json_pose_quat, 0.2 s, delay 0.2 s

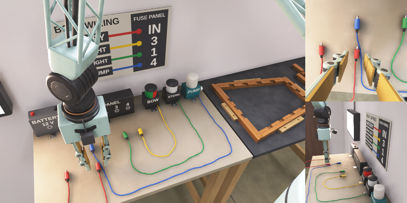R 514 -444 58, 0 0 -100, -100 6 0, 42. Camera 504 5 735, -27 -66 -70, -93 36 2
{"arm": {"position": [0.514, -0.444, 0.058], "rotation": [0.002, 0.685, -0.728, 0.001], "gripper": 0.042}}

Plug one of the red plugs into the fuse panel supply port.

{"arm": {"position": [0.513, -0.441, 0.027], "rotation": [0.002, 0.692, -0.721, 0.001], "gripper": 0.024}}
